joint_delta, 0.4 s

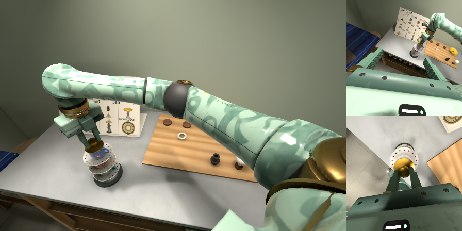R joints 86 11 -73 68 118 -124 -96, 559 -57 211, -1 1 -100, 24 -97 -1, 27. L joints 20 80 33 139 -104 85 -5, 385 278 469, 70 -48 -53, -56 -83 1, 110. Torso joints 332. Base. Head -39 40. Camera 134 -53 598, 59 -48 -64, -63 -78 0

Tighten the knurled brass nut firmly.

R546512418499526576982473 L501503497500501497502500 B500500500
